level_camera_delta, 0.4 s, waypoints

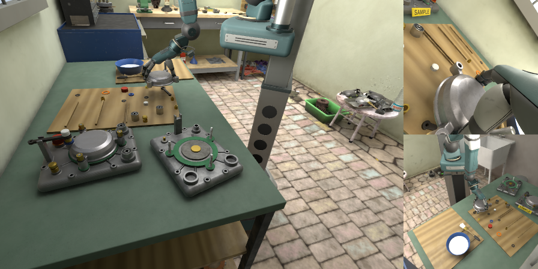R -163 369 908, -12 99 6, -96 -10 -26, 96, tips 15 -16 121, 22 111 121, 4 111 124. Base. Camera 1251, 3 59 81, 100 -6 0

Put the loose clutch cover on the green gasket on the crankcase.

R511488440500483500500t498530503i498466506m501479502 B500500500
